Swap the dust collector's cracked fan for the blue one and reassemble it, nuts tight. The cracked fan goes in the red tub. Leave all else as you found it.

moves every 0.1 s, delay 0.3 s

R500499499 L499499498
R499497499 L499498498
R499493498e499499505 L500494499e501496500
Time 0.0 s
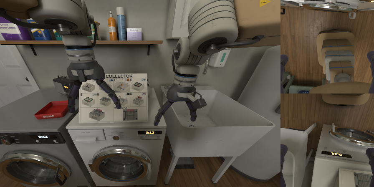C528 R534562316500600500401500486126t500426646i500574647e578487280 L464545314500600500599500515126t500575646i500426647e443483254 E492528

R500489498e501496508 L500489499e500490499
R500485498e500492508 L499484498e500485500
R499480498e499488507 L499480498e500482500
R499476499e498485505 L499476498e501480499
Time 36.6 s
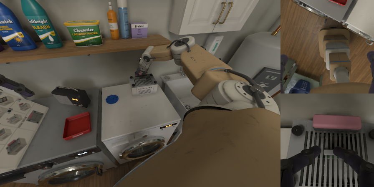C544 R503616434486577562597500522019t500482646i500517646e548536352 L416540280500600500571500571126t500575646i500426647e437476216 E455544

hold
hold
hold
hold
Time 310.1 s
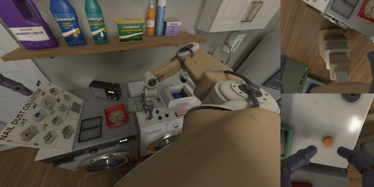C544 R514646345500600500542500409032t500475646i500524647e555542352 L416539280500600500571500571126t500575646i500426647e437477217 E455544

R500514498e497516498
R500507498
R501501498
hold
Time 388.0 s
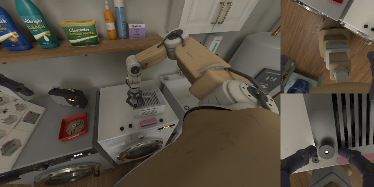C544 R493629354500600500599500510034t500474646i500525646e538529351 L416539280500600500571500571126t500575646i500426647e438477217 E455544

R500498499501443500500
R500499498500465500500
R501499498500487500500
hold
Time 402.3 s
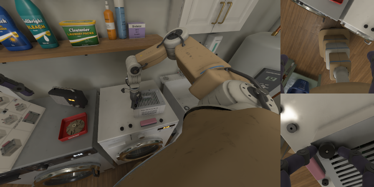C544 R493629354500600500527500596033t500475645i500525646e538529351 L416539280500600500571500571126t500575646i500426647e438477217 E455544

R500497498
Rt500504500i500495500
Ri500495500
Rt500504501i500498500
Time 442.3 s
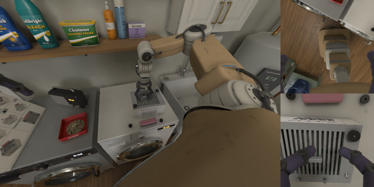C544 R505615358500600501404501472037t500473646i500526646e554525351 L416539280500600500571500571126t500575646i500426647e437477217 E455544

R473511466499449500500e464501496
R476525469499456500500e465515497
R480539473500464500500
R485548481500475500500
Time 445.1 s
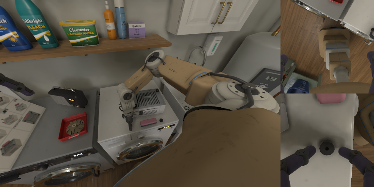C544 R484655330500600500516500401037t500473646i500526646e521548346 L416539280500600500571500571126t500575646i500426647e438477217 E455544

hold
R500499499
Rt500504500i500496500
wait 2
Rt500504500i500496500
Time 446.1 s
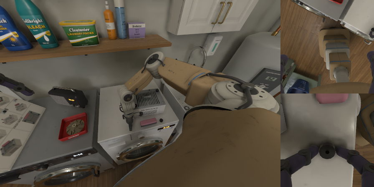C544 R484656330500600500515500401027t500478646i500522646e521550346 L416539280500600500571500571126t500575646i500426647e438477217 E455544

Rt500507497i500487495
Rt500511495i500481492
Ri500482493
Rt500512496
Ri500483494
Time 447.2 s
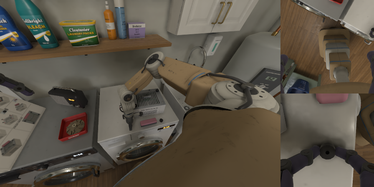C544 R484656331500600500516500401021t500481645i500519645e521550346 L416539280500600500571500571126t500575646i500426647e438477217 E455544

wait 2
R500493498
R501485499500499500500e498487501
R502471500500497500500e504478504
R504459501500494500500e510471506
R508451502500490499500e513464506
R512449505500486499500
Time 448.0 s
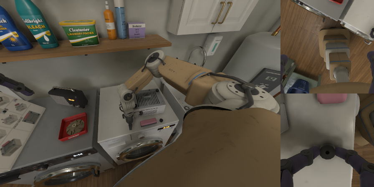C544 R484653330500600500516500401021t500481645i500519645e521547347 L416539280500600500571500571126t500575646i500426647e438477217 E455544

R515448508500481499500
R520450510500477499500
R526452513500471499500
R531458516500466499500
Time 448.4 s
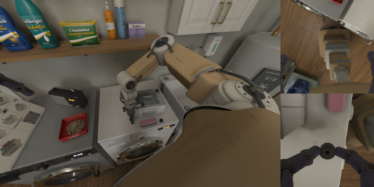C544 R487635332499600500530501405021t500481645i500519645e528533349 L416539280500600500571500571126t500575646i500426647e438477217 E455544

R538465520500460499500
R542473523500456499500
R544482524500454499500e548495494
R546489525500452499500
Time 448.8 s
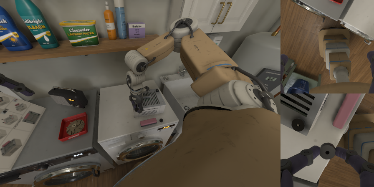C544 R497615338499600500565501424021t500481645i500519645e544520350 L416539280500600500571500571126t500575646i500426647e438477217 E455544

R547497525501451499500
R546504524501451499500
R545510524501452499500
R543514523501452499500
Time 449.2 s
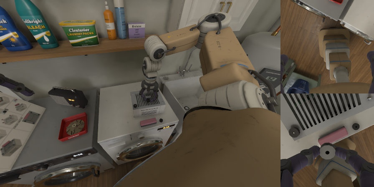C544 R516607349499600500598501482021t500481645i500519645e566518348 L416539280500600500571500571126t500575646i500426647e437477217 E455544

R536517518501458499500
R527518513501467499500
R514516507501481499500
R505513501
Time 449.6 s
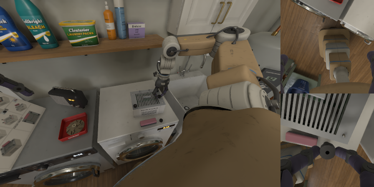C544 R535611360499600499586501551021t500481645i500519645e583527343 L416539280500600500571500571126t500575646i500426647e437477217 E455544

R501506499
hold
R500498498501500500500
hold
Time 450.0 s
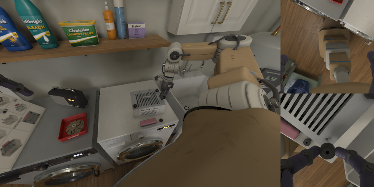C544 R542619364500600499565501576021t500481645i500519645e586532342 L416539280500600500571500571126t500575646i500426647e437477217 E455544

hold
R499508499e496505503
R499516499e496507503
R499513498e496506503
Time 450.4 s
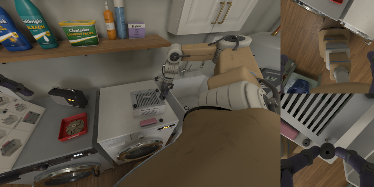C544 R542619364500600500565500576021t500481645i500519645e586532342 L416539280500600500571500571126t500575646i500426647e437477217 E455544

R499504499e500503501
R500502498e500502501
R501503498e499504501
R500504498
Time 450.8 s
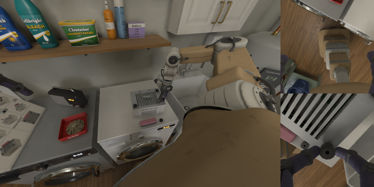C544 R542624364500600500566500576021t500481645i500519645e585534343 L416539280500600500571500571126t500575646i500426647e437477217 E455544

R500504498
R500502499
hold
hold
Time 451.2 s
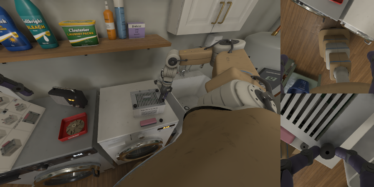C544 R542626364500600500566500575021t500481645i500519645e585535343 L416539280500600500571500571126t500575646i500426647e437477217 E455544

hold
R500501498
R500503498501504500500
R500502498500525500500
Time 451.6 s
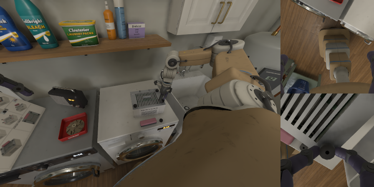C544 R542627364500600500566500575021t500481645i500519645e585535343 L416539280500600500571500571126t500575646i500426647e437477217 E455544

R500500498500547500500
R500499498500557500500
R500498498500560500500
R500498498500561500500
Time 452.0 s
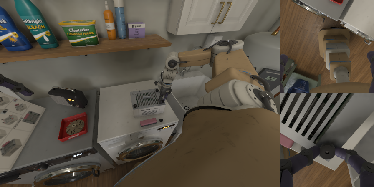C544 R542629364500600500577500564021t500481645i500519646e585536343 L416539280500600500571500571126t500575646i500426647e437477217 E455544

R500499498501559500500e499498500
R500499498501559500500
R500498498500560500500
R499498498500560500500
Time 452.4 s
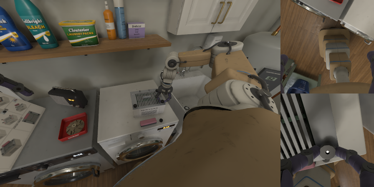C544 R542629364500600500598500482021t500481645i500519646e585537343 L416539280500600500571500571126t500575646i500426647e437477217 E455544

R499499498500561500500
R499499498500561500500
R499498498500561501500
R499498498500561501500e499498501 Le501503503
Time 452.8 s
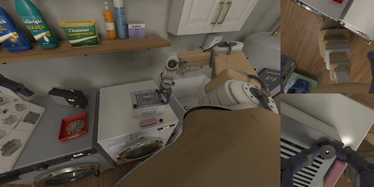C544 R542629364500600500549500413021t500481645i500519646e585537343 L416539280500600500571500571126t500575646i500426647e437477217 E455544

R499499499500559500500
R499499499500561500500
R499498499500561500500
R499499499500559500500
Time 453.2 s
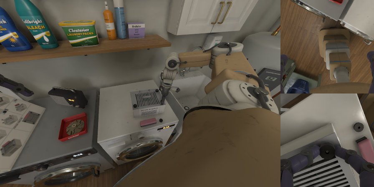C544 R542629364500600500462500408021t500481645i500518646e585537343 L416539280500600500571500571126t500575646i500426647e437477217 E455544

R499499499500561500500
R499498499501560501500
R499499499501560501500
R500499499500561500500e499499500
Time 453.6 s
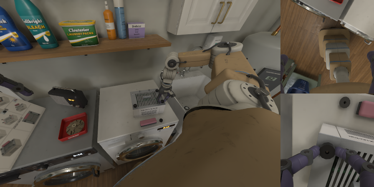C544 R542629364501600500404501472021t500481645i500518646e585538343 L416539280500600500571500571126t500575646i500426647e437477217 E455544

R500499499500559500500t500513495i500485495
R499499499500559500500
R500498499501555501500
R500499499501536501500
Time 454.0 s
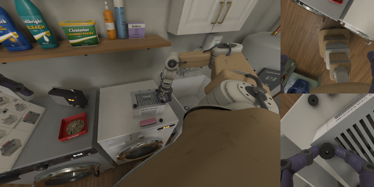C544 R542629364500600500419500559021t500481645i500518646e585538343 L416539280500600500571500571126t500575646i500426647e437477218 E455544

R500499499500513500500
hold
hold
Rt500509497i500488496
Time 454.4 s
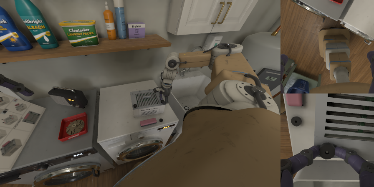C544 R542629364500600500479500598021t500481645i500518646e586539343 L416539280500600500571500571126t500575646i500426647e437477218 E455544

R500499499501499500500t500503499i500496499
R500499499500498500500t500499500i500501500
R500499498500494500500t500497500i500503500
R500499498500475500500t500496500i500504500
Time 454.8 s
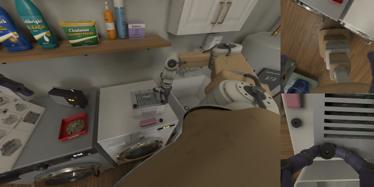C544 R542629364500600500481500598021t500481645i500518646e585539343 L416539280500600500571500571126t500575646i500426647e437477218 E455544

R500498498500455500500t500497500e499497500
R500498498500444500500i500503500
R500498498500441500500t500499500i500502500
R500498498500439500500t500499500i500502500
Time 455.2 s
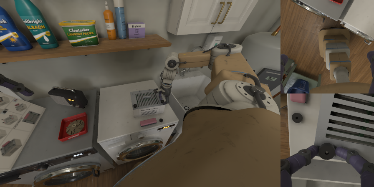C544 R542629364500600500456500590028t500477646i500521646e585539343 L416539280500600500571500571126t500575646i500426647e437477217 E455544

R500498499500440500500
R500499499500440500500e497497501 Le500503503
R500499498500440500500
R500498498501440500500t500499500
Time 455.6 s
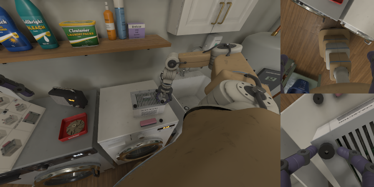C544 R542629364500600500403500524032t500475646i500524646e586539343 L416540280500600500571500571126t500575646i500426647e437477217 E455544

R500498498501441500500
R500498499500440500500
R500498499500440499500
R500498498501440500500e497496502 Le500503503
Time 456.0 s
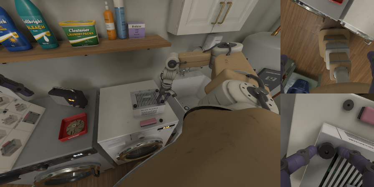C544 R542629364500600500420500440033t500475646i500524646e586538343 L416539280500600500571500571126t500575646i500426647e437477217 E455544

R500498498500439500500
R500498498500440500500
R500498498500441500500
R500498498501440500500
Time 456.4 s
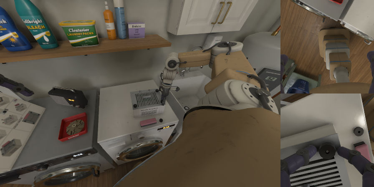C544 R542629364500600500498500400034t500474646i500524646e585537343 L416539280500600500571500571126t500575646i500426647e437477217 E455544

R500498499501440500500
R500498499500441500500
R500498498500440500500e497497500
R500499498500440500500
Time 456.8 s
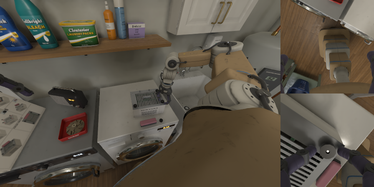C544 R542629364500600500576500436034t500474646i500524646e585537343 L416539280500600500571500571126t500575646i500426647e437477217 E455544

R500498499500440500500
R500498498500440500500
R500498498501444500500
R501499498501465500500
